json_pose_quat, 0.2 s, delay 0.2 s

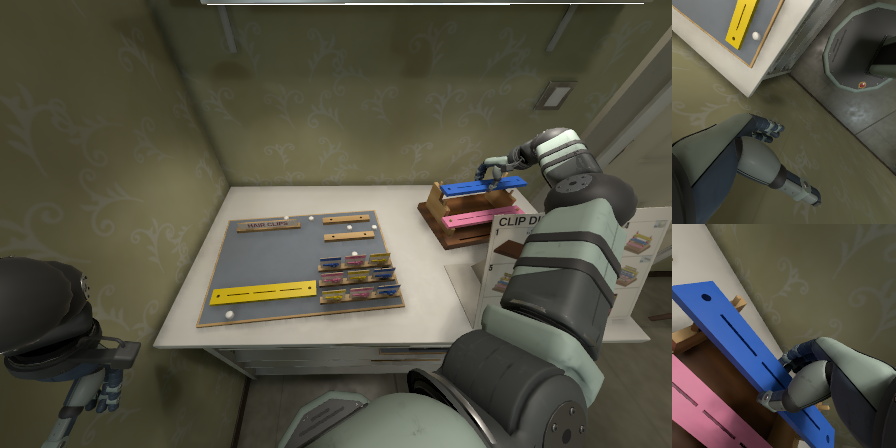R 446 -723 164, -4 0 -100, 97 -22 -3, 40, tips 15 11 105, 18 64 106, 4 63 106, -11 76 103. L 265 247 227, -71 44 -55, -62 0 79, 81, tips 13 10 103, 18 -89 104, 3 -90 105, -11 -90 102. Base. Head -26 47. Camera 125 -38 607, 61 -29 -73, -43 -90 0
{"right": {"position": [0.446, -0.723, 0.164], "rotation": [0.010, -0.782, -0.623, 0.015], "gripper": 0.040, "thumb": [0.015, 0.011, 0.105], "index": [0.018, 0.064, 0.106], "middle": [0.004, 0.063, 0.106], "ring": [-0.011, 0.076, 0.103]}, "left": {"position": [0.265, 0.247, 0.227], "rotation": [0.156, 0.550, -0.688, -0.447], "gripper": 0.081, "thumb": [0.013, 0.010, 0.103], "index": [0.018, -0.089, 0.104], "middle": [0.003, -0.090, 0.105], "ring": [-0.011, -0.090, 0.102]}, "base": [0.000, 0.000, 0.000], "head": [-0.449, 0.821]}

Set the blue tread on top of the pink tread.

{"right": {"position": [0.447, -0.722, 0.152], "rotation": [0.009, -0.782, -0.623, 0.015], "gripper": 0.025, "thumb": [0.015, 0.021, 0.105], "index": [0.017, 0.060, 0.105], "middle": [0.004, 0.056, 0.104]}, "left": {"position": [0.265, 0.248, 0.226], "rotation": [0.156, 0.550, -0.689, -0.447]}}
